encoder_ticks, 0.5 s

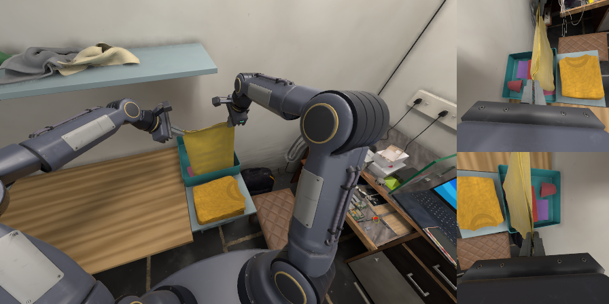R joints -22 27 -21 79 -3 53 90, 595 -186 1135, 39 15 -91, 92 1 39, 3. L joints 12 39 43 80 -21 46 -70, 591 20 1136, 33 -58 -75, -92 -2 -39, 2. Torso joints 557. Base. Camera 50 -22 1571, 65 -19 -73, -28 -96 0
1797,2357,1811,2948,2010,2651,3072,3,2185,2487,2535,2958,1804,2574,1252,2,557,0,0,2048

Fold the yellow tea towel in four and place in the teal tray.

1802,2364,1811,2956,2013,2643,3070,6,2188,2493,2531,2969,1802,2563,1252,2,557,0,0,2048
